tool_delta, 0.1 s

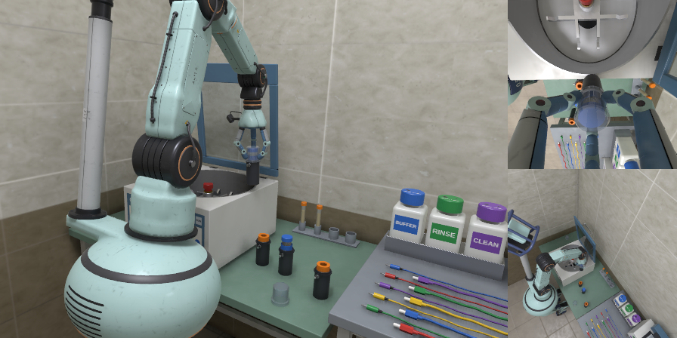R 6 241 1172, 5 100 -1, 89 -4 45, 36, tips 0 -26 146, 21 13 146, -24 13 146. Base. Camera 1296, 1 24 97, 100 -4 0

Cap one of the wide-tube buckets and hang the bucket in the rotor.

R546469516500500503485t500526487i468481478m532482480 B500500500
